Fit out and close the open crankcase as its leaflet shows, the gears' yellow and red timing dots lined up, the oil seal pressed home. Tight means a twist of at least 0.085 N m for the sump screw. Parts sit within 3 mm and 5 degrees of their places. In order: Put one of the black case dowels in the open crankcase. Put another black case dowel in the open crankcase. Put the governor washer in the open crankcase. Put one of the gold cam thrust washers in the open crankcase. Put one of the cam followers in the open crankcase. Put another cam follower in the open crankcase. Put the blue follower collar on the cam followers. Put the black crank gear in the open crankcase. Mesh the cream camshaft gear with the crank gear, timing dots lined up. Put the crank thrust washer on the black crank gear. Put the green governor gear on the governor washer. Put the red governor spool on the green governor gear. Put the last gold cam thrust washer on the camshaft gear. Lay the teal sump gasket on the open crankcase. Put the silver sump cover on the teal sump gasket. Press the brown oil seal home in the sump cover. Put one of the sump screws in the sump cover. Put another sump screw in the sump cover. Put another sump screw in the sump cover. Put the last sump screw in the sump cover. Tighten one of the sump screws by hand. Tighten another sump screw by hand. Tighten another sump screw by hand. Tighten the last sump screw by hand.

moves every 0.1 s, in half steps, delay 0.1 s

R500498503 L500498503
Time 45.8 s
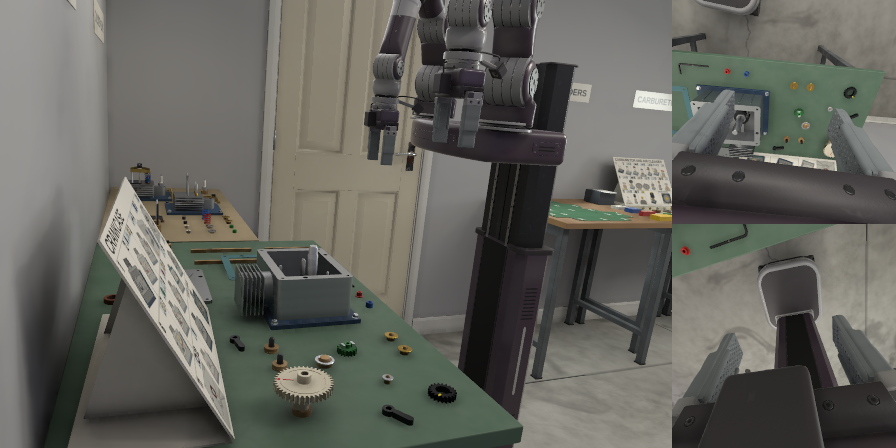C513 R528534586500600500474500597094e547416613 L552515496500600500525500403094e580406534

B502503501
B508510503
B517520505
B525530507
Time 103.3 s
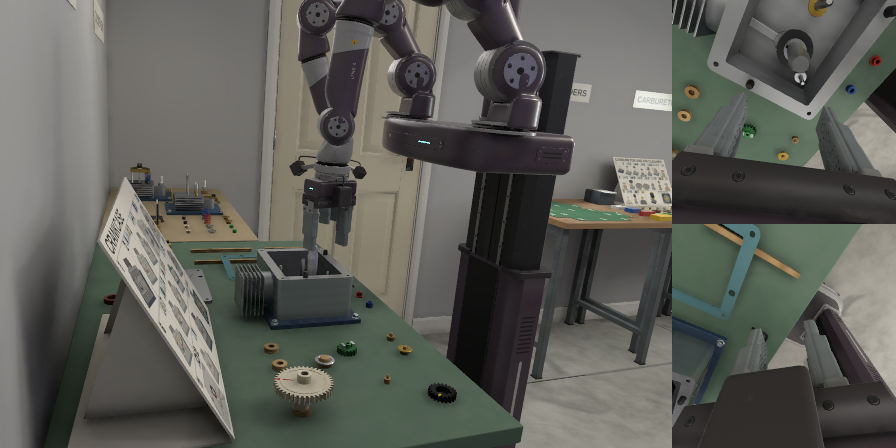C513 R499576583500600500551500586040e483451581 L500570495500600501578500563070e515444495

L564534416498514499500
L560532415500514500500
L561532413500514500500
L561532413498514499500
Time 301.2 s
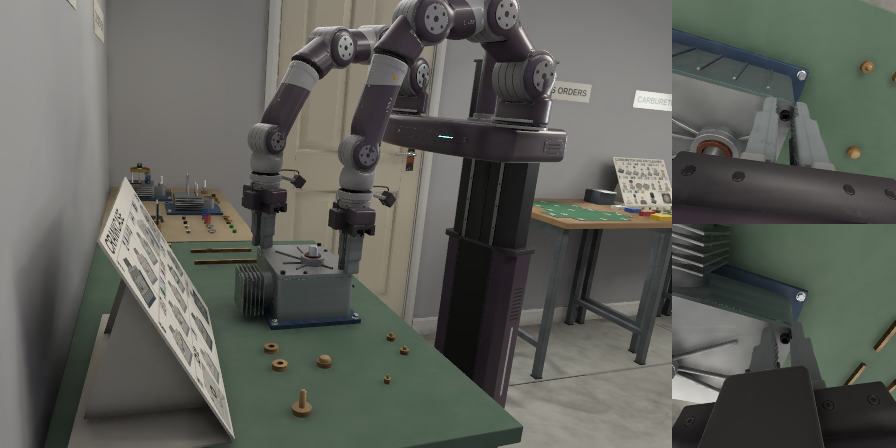C513 R463580529500600500413500550017e493470562 L510582499500600500561500421017e535459510

R502498501498390499500 L502500501500390500500
R502498501500390500500 L501500498500390500500
R502498501500392500500 L501500498500390500500
R502498501500390500500 L500500500500390500500
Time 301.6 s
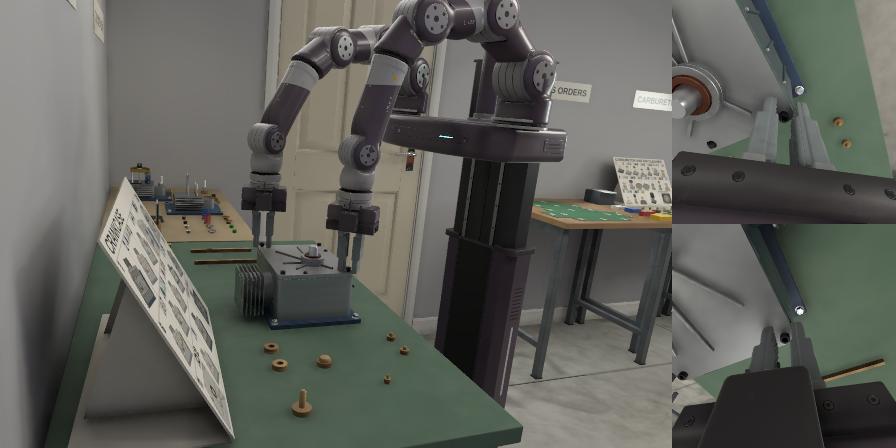C513 R463580529500600500402500480017e493470562 L510582499500600500598500481018e535459510

R502498501499390502500 L502500501500390500500
R502498501497390500500 L504498501500390500500
R502498501500390500500 L504498501500390500500
R500498500500390500500 L502498501500390500500
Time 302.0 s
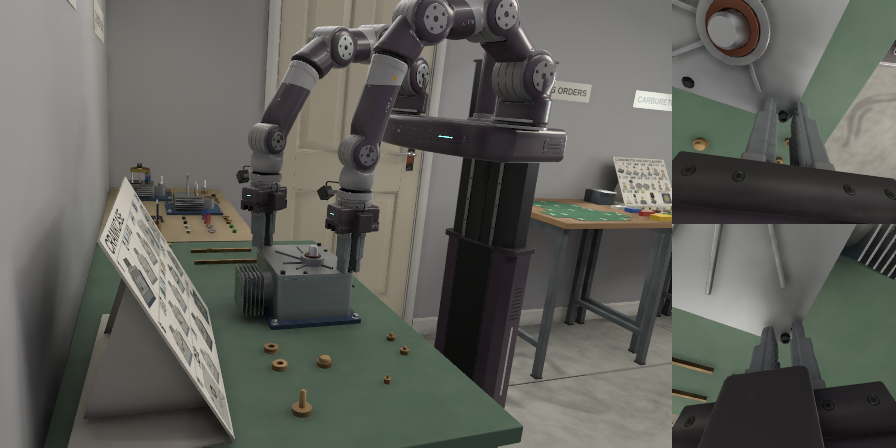C513 R463580529500600500448500414017e493469562 L510582499500600500581500559017e535459510

R502498501500392500500 L502498501500390500500
R502498501498392499500 L502498501500390500500
R502498501498398499500 L502498501500398500500
R502498501500436500500 L502498501500438500500
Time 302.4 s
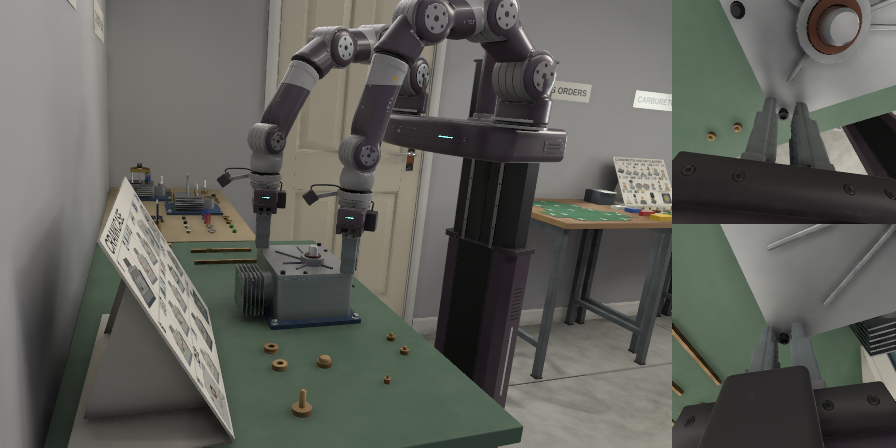C513 R463580529500600500528500404017e493470562 L510582499500600501510499599017e535459510

L502498501498478499500
hold
R502498501499500502483 L500500503500500500483
hold
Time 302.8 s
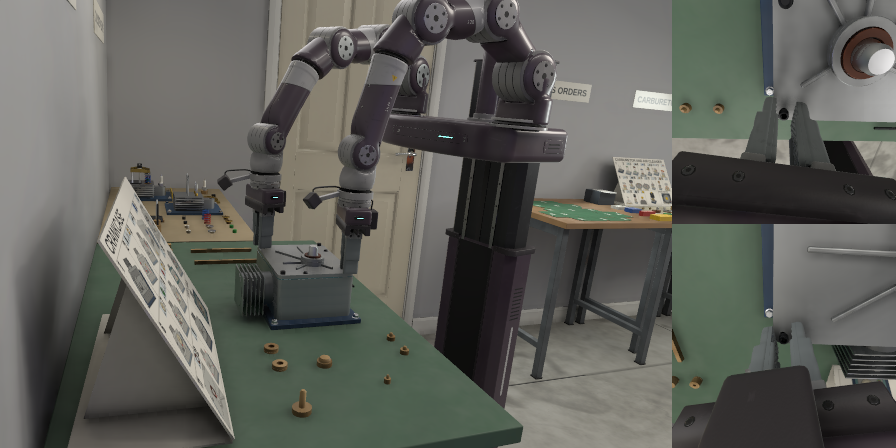C513 R463580528500600500554500416017e493470562 L510581499500600500482500598017e535459510

hold
hold
hold
hold
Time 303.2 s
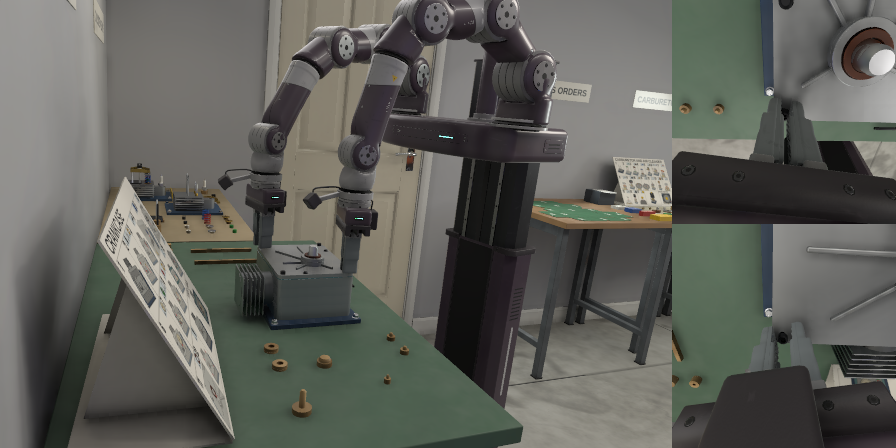C513 R463580528499600500554500416017e493469562 L510582498500600500482500598009e535459510

hold
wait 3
R502498501498546499500 L502498504499546502500
R502500501498592499500 L502498504500592500500
R502500501500608500500 L502498504500610500500
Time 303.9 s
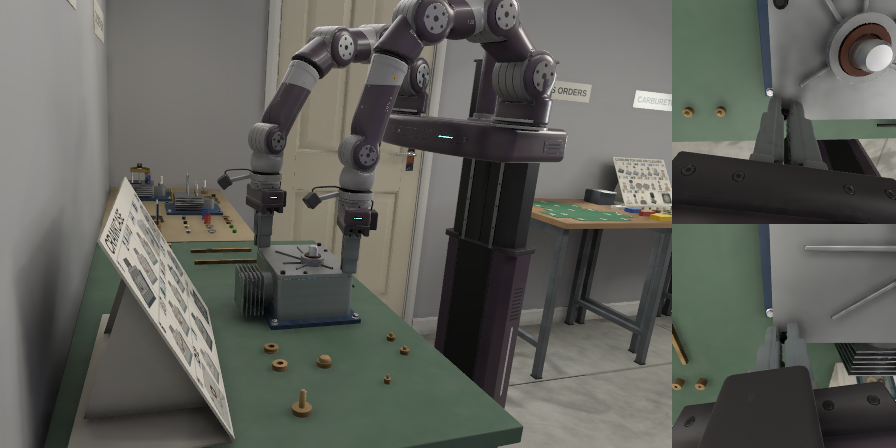C513 R463580529500600500533500406009e493469562 L510582498500600499505501600009e535459510

R502500501500610500500 L502498504500612500500
R502500501500610500500 L502498504500610500500
R502500501500610500500 L502498504500612500500
R502500501500610500500 L502500504501612498500
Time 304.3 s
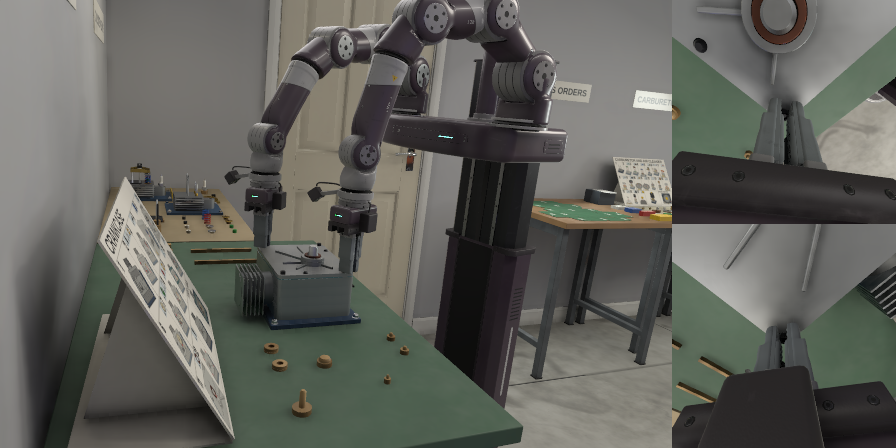C513 R463580529500600500453500412009e493470562 L510582498499600499577501564009e535459510

R502500501500610500500 L502500504501610498500
R502500501500610500500 L503500502500612500500
R502500501500608500500 L503500502500612500500
R502500501500610500500 L502500501500610500500
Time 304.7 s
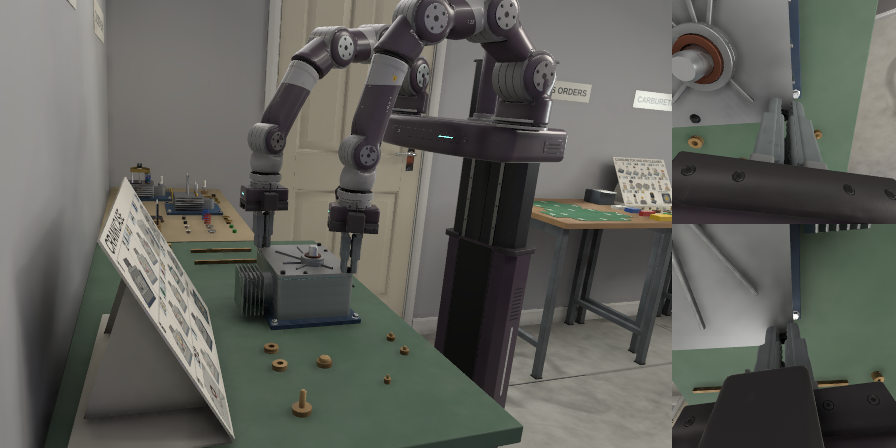C513 R463580529500600500406500465009e493470563 L510582499500600500600500497009e535459510

R502500501502610501500 L502500501500610500500
R502500501502610501500 L500500503500610500500
R502500501500610500500 L500500503500610500500
R502500501500610500500 L500500503500610500500
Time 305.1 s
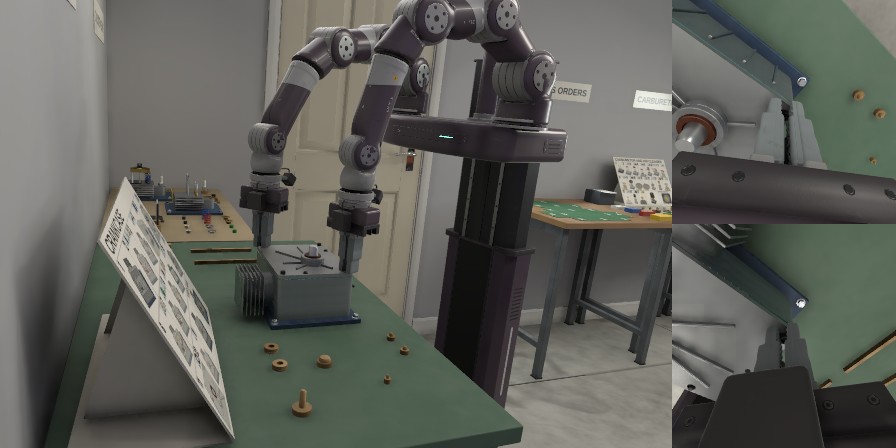C513 R463580529499600500411499545009e493470562 L510582499500600500566500425009e535459510

R502500501500610500500 L500500503500610500500
R502500501500610500500 L500500503500610500500
R502500501500610500500 L500500503500610500500
R502500501500610500500 L500500503500610500500
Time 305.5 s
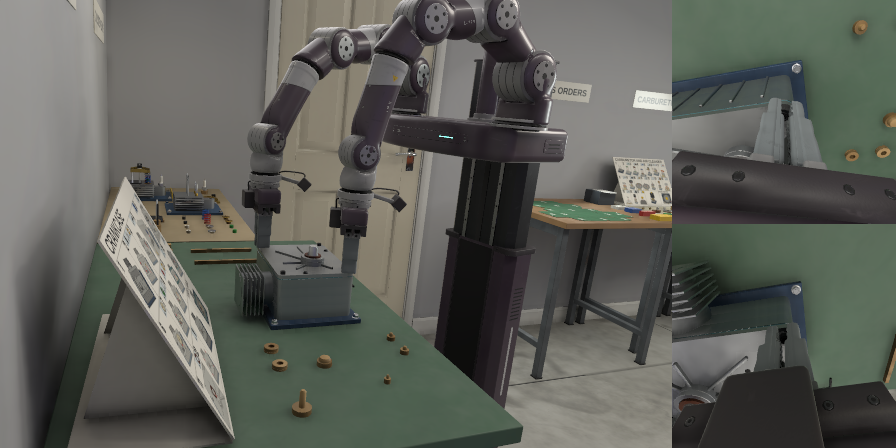C513 R463580529500600500483500599008e493470562 L510582498500600500478500402009e535459510

R502500501499608502500 L500500503500610500500
R502500501499610502500 L500500503500610500500
R502500501500610500500 L502500504500610500500
R502500501500610500500 L502500504500610500500
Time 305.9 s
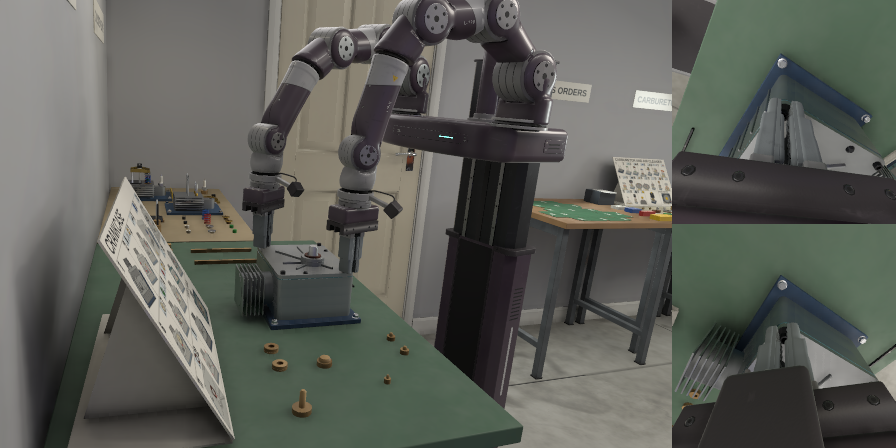C513 R463580529500600500552500585008e493470562 L510582498500600500419500441008e535459510

R502500501500610500500 L502500504500610500500
R502500501500610500500 L502500504500610500500
R502500501499610502500 L502500504500610500500
R502500501500610500500 L502500504500610500500
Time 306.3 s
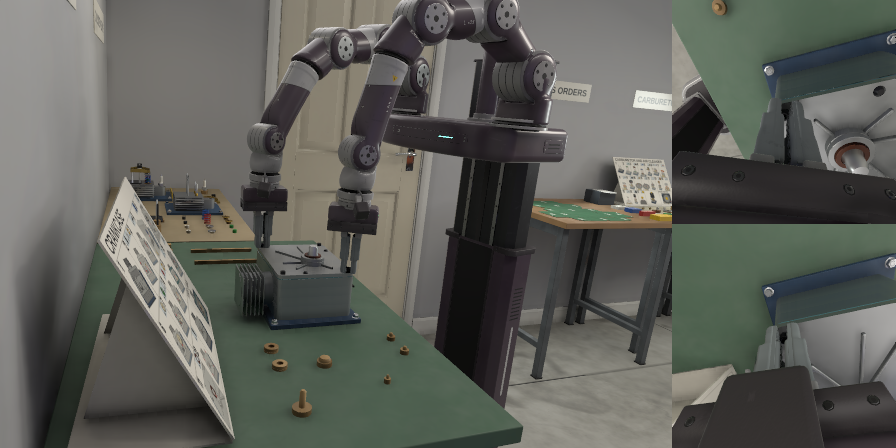C513 R463580529500600500598500519008e493470563 L510582498500600500402500519008e535459510

R502500501500604500500 L502502504500604500500
R502500501500564500500 L502502504500564500500
L502502504500522500500
R502500501500504500500
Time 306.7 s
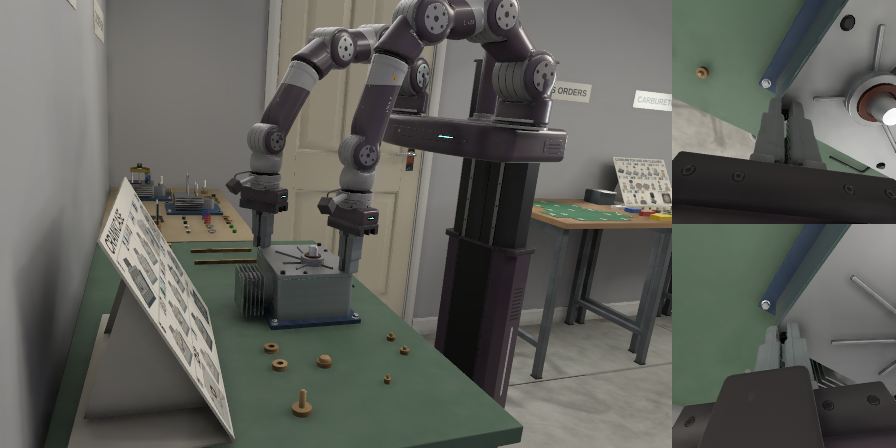C513 R463580529500600500588500452008e493470563 L510582498500600500437500578008e535459510

hold
hold
R502500501500498500510 L502502504500500500510
R502500501500498500509 L502502504500500500509
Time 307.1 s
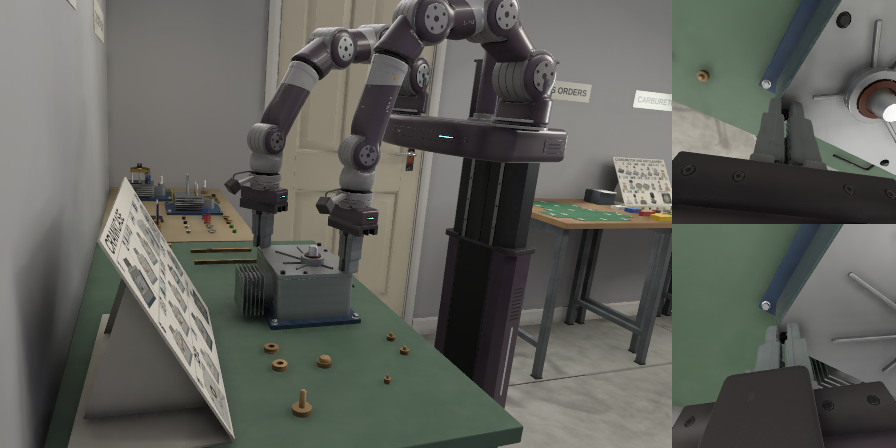C513 R463580529500600500587500451008e493470563 L510582498500600500438500578008e535459510

hold
hold
R502498501500492500500 L503502502500490500500
R502498501500454500500 L503500502500452500500
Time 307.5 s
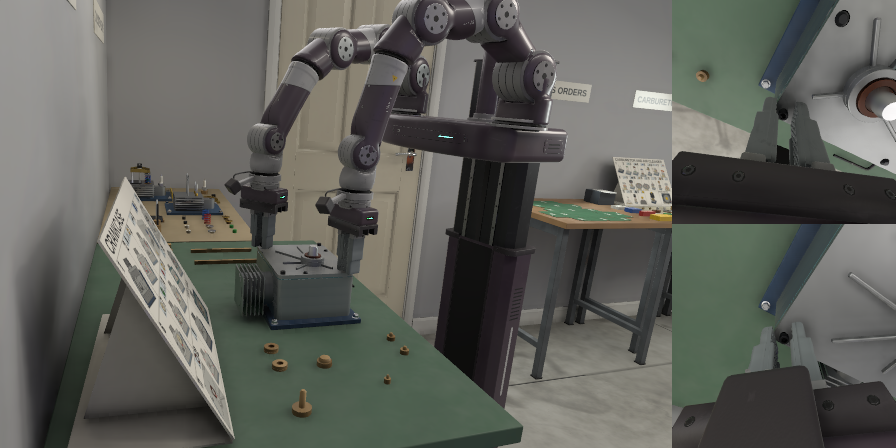C513 R463580529500600500587500451018e493470563 L510582499500600500438500579017e535459510

R502498501499412502500 L502500501500412500500
R502498501499394502500 L502500501500394500500
R502498501500390500500 L502500501500390500500
R502498501500390500500 L502500501500390500500
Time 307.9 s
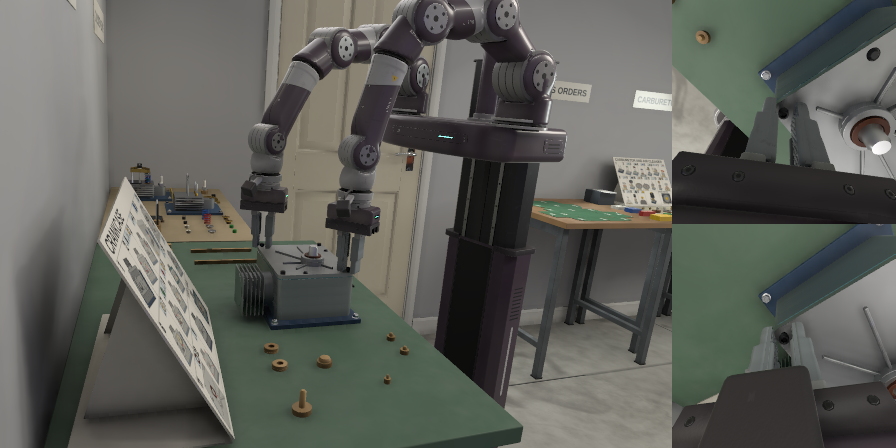C513 R463580529500600500600500504017e494470562 L510582499500600500406500535017e535459510

R502498501498390499500 L502500501500388500500
R502498501498392499500 L502500501500390500500
R500498503500390500500 L502500501500390500500
R500498503500390500500 L502500504500390500500
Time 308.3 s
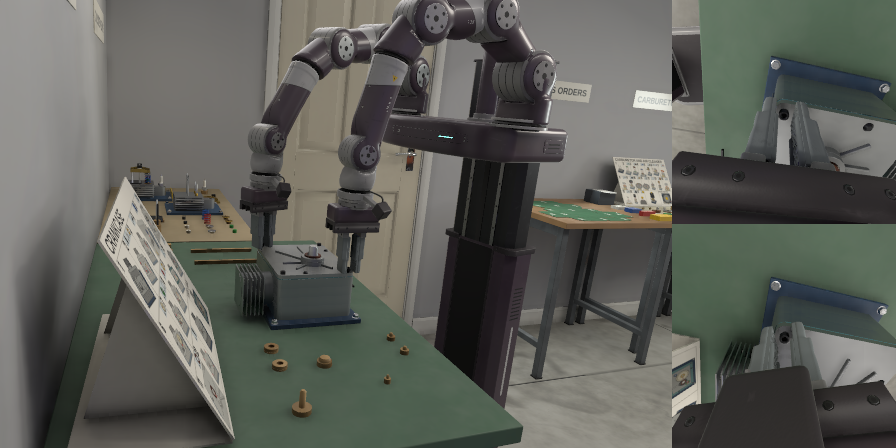C513 R463580528500600499565500576017e493470563 L510582498500600500411500454017e535459510

R502498501500390500500 L500500503500390500500
R502498501500390500500 L502500501500390500500
R502498501500392500500 L500500500500390500500
R502498501500392500500 L502500501500390500500
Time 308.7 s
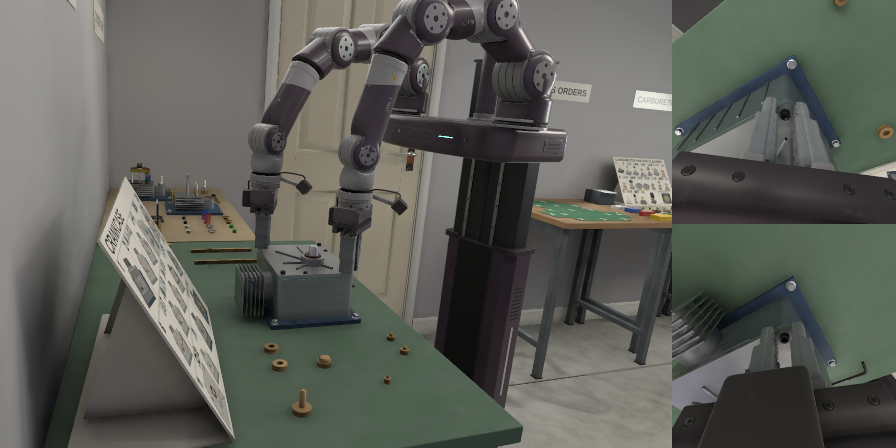C513 R463580529500600500488500599017e494470563 L510582499500600500473500404017e535459510

R502498501500390500500 L502500501500390500500
R502498501500390500500 L502500501500390500500
R502498501500390500500 L502500501500390500500
R502498501500390500500 L503500500500392500500
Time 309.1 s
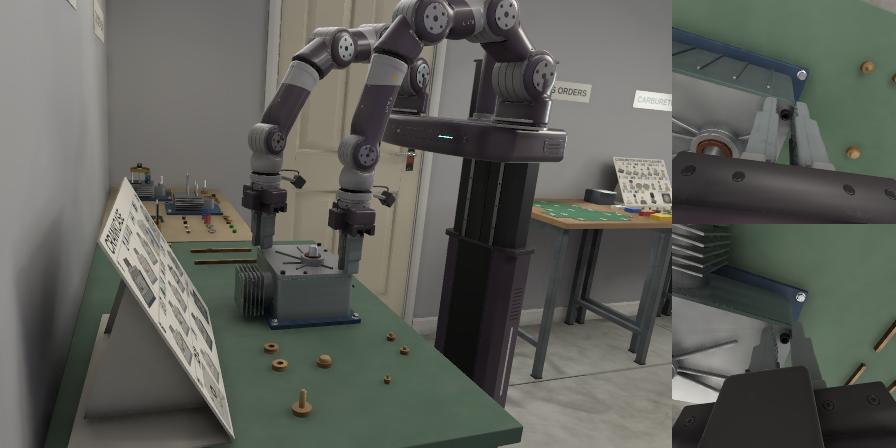C513 R463580529500600500419500559017e494470563 L510582499500600500553500415017e535459510

R502498501500390500500 L503500500500390500500
R502498501500390500500 L500500500500390500500
R502498501500392500500 L500500500500390500500
R502498501500390500500 L503500500500390500500
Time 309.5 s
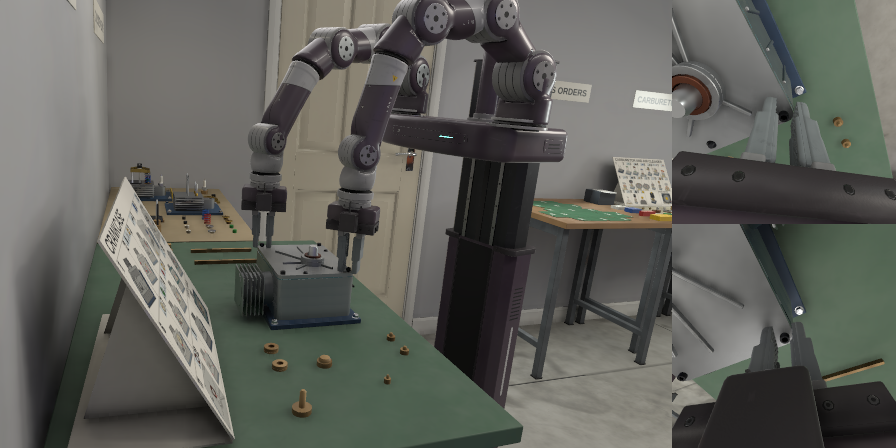C513 R463580529500600500402500480017e494470563 L510582499500600500598500481018e535459510

R502498501500390500500 L503498500500390500500
R502498501500390500500 L503498500500390500500
R502498501500390500500 L502500501500390500500
R502498501498390499500 L502498501500390500500
